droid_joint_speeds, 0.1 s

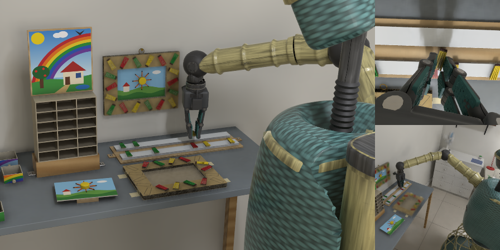R joints 108 30 60 77 111 74 -118, 899 -184 841, 0 0 -100, -37 -93 0, 14. Torso joints 514. Base. Camera -744 789 1641, 80 -46 -38, -49 -87 4

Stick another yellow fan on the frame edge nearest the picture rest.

[0.16, -0.16, -0.11, 0.41, 0.06, -0.18, 1.78, 0.92, 0.000, 0.000, 0.000, 0.00]
